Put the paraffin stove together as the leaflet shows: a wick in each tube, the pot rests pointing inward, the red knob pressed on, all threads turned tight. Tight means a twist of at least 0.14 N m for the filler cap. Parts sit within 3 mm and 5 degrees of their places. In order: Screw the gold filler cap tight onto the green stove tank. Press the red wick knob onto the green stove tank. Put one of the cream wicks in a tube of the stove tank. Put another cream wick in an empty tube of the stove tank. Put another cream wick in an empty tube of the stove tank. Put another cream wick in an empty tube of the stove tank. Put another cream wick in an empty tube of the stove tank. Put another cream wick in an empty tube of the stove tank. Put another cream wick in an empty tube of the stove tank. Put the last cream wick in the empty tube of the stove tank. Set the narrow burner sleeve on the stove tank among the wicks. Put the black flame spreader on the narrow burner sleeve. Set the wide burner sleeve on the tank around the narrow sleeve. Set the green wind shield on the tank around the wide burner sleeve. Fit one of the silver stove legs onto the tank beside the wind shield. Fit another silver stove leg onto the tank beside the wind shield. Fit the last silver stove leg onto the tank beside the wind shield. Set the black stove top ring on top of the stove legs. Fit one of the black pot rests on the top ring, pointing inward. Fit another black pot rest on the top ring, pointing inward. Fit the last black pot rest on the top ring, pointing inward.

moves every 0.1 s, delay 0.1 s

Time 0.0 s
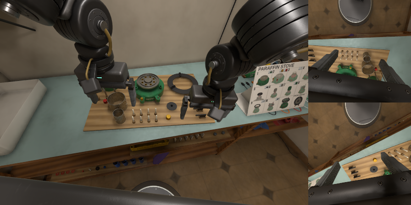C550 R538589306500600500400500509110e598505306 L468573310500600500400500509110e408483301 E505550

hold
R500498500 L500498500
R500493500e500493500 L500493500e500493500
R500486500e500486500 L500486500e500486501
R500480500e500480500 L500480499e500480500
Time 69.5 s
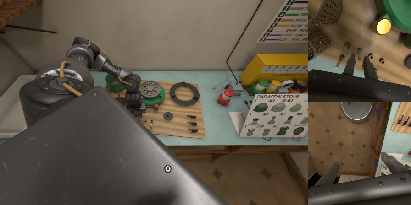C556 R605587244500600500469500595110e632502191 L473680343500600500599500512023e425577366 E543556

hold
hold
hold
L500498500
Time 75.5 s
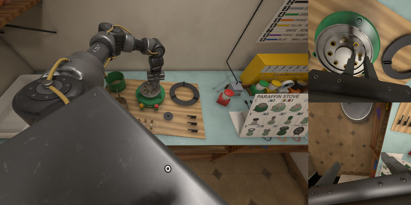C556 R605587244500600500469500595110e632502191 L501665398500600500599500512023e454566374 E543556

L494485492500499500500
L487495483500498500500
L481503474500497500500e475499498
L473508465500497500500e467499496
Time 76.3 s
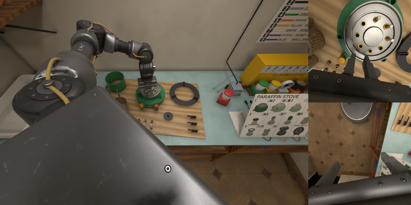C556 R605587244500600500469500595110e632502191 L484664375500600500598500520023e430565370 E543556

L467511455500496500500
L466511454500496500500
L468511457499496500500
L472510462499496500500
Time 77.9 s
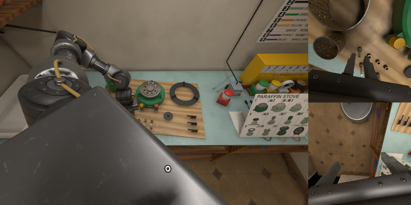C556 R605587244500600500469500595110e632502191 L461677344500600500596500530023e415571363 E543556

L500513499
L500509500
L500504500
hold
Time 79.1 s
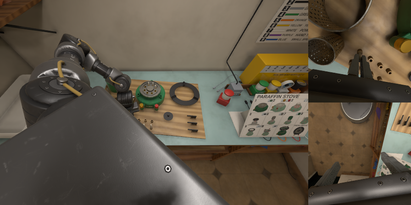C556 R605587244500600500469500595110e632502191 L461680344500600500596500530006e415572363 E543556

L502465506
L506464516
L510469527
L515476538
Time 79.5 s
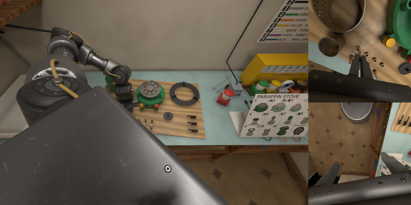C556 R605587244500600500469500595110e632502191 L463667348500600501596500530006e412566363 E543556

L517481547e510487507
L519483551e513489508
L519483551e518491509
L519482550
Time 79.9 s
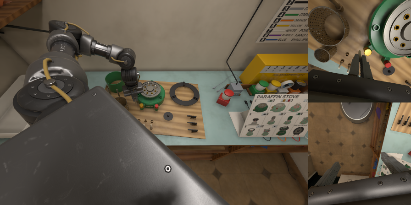C556 R605588244500600500469500595110e632502191 L470658369500600500596500530006e418560367 E543556

L519482551
L518484548
L517486544
L514492537
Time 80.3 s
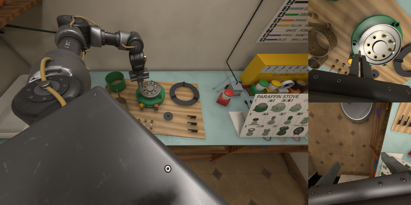C556 R605587244500600500469500595110e632502191 L478650390500600500596500530006e428558371 E543556

L510502527
L506512516
L502519507
L500516502
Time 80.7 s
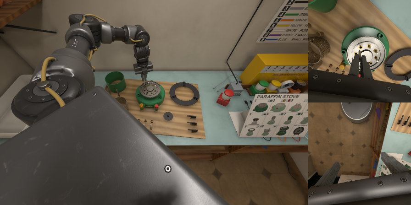C556 R605587244500600500469500595110e632502191 L482651399500600500596500530006e433559372 E543556

L499508500
hold
L500500500
hold
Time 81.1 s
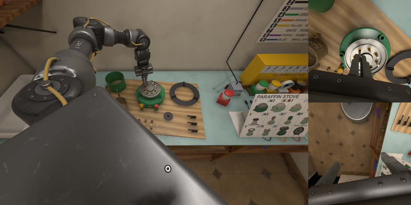C556 R605587244500600500469500595110e632502191 L482656400500600500596500530006e435561372 E543556

L500501500
L500503500
L500505500
L500506500
L500506499
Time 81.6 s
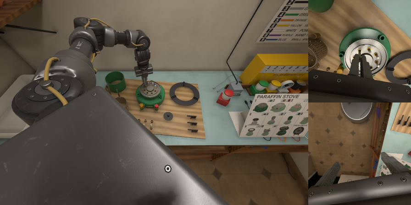C556 R605587244500600500469500595110e632502191 L482657400500600500596500530006e435562372 E543556

L500505499
L500505500
L500505500
L500506500
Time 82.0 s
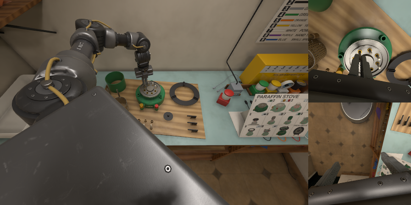C556 R605587244500600500469500595110e632502191 L482660400500600500596500530006e436563372 E543556

L500506500
L500506500
L500505500
L500505500
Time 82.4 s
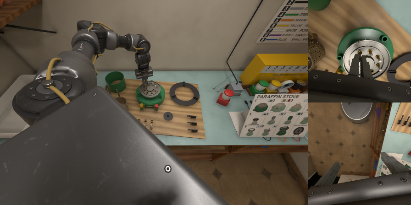C556 R605587244500600500469500595110e632502191 L482662400500600500596500530006e436564372 E543556

L500505500
L500506500
L500506500
L500506499
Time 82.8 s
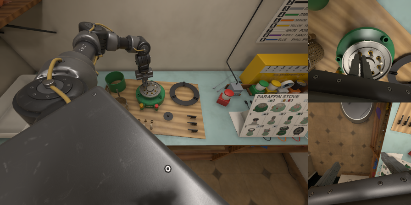C556 R605587244500600500469500595110e632502191 L482665400500600500596500530006e437566372 E543556

L500505499e503499501
L500505500
hold
hold
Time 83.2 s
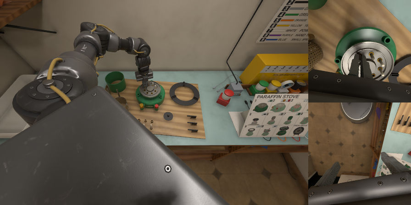C556 R605587244500600500469500595110e632502191 L482667400500600500596500530006e438566372 E543556

L500500500
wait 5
L500500500500500500516
hold
hold
hold
hold
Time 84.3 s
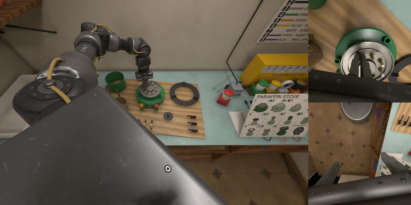C556 R605587244500600500469500595110e632502191 L482667400500600500596500530006e438566372 E543556

hold
hold
hold
L500495499
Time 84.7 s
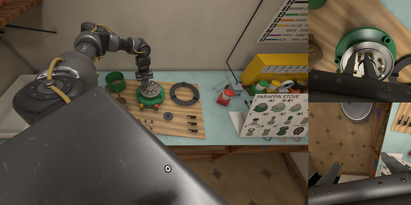C556 R605587244500600500469500595110e632502191 L482667400500600500596500530022e438566372 E543556

L500485499
L500477498
L500474493
L500480483500499500500
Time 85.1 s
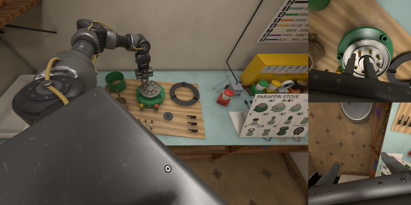C556 R605587244500600500469500595110e632502191 L482660399500600500596500530022e436563372 E543556

L500492471500498500500
L500503459499497500500
L500508449499496500500
L500510443500496500500
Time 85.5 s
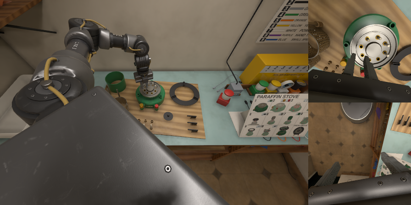C556 R605587244500600500469500595110e632502191 L482658386500600500594500533022e431561371 E543556

L500511440500496500500
L501511440499496500500e502510499
L501511440499496500500e508510501
L501511441499496500500
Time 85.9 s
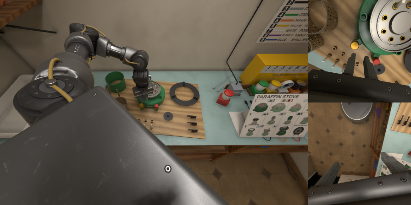C556 R605587244500600500469500595110e632502191 L482662361500600501592500539022e429566370 E543556

L500511440499496500500
L500512446499496500500
L500515455500497500500
L500518468500498500500
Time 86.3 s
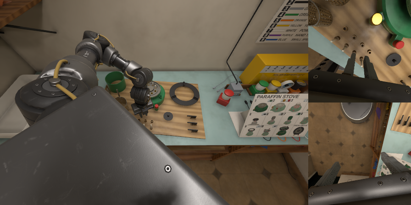C556 R605587244500600500469500595110e632502191 L483668335500600501590500544022e439576370 E543556

L500522481
L500519492
L500510498
L500502500
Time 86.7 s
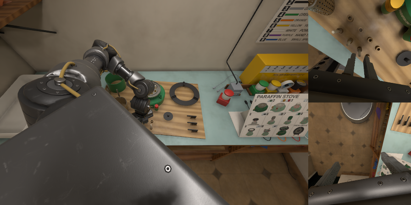C556 R605587244500600500469500595110e632502191 L483675330500600500589500545022e441582369 E543556

hold
hold
L500506500
L500512500
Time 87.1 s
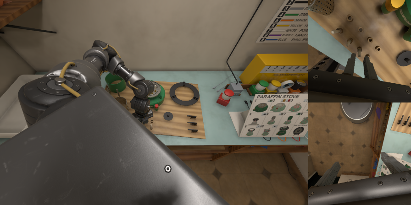C556 R605587244500600500469500595110e632502191 L483675330500600500589500545022e441582369 E543556

L500514500
L500512500
L500508499
L500504499
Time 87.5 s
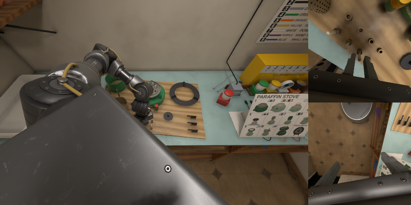C556 R605587244500600500469500595110e632502191 L483681330500600500589500545022e441585367 E543556

L500502500
L500501500500499500500
hold
L500500500500500500478
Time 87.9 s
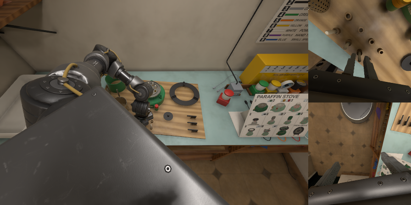C556 R605587244500600500469500595110e632502191 L483682330500600500589500546022e441586367 E543556

hold
hold
hold
hold
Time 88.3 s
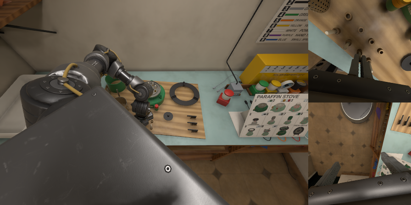C556 R605587244500600500469500595110e632502191 L483682330500600500589500545007e441586367 E543556

hold
L500498500
L500489500e502492504
L500479500e503486506
L501470504e502479509
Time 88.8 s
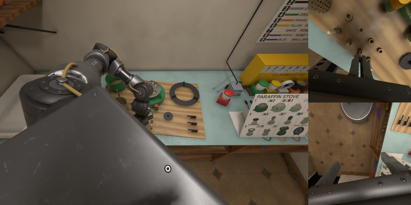C556 R605587244500600500469500595110e632502191 L483679330500600500589500545006e441585367 E543556

L503465510
L507468522
L510475533
L513481544
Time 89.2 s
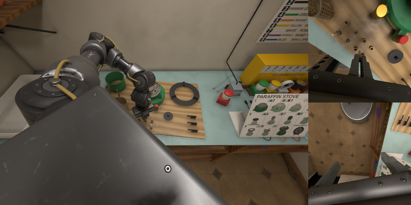C556 R605587244500600500469500595110e632502191 L485665336500600500589500545006e441575371 E543556

L515484552
L516486553
L516486554
L516486553
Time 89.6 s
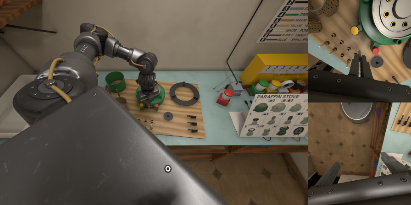C556 R605587244500600500469500595110e632502191 L492658361500600500589500545006e438565372 E543556

L516486553e511485504
L516486552
L514488547
L511493537
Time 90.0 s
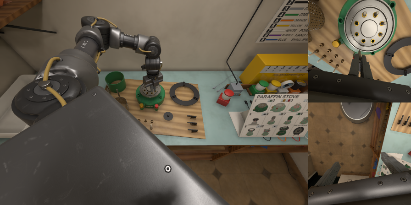C556 R605587244500600500469500595110e632502191 L498653380500600499589500545006e442561374 E543556

L508499527
L505508515
L501514506
L500511502
